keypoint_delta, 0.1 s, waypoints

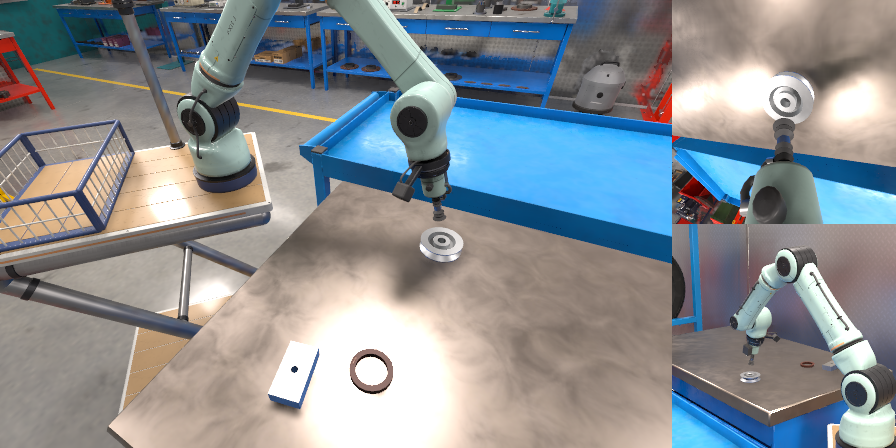R 174 400 491, 25 95 -16, -86 30 41, 40. Camera 1469, -3 64 77, 100 5 0

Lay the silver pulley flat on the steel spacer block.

R506510492498502501499501502
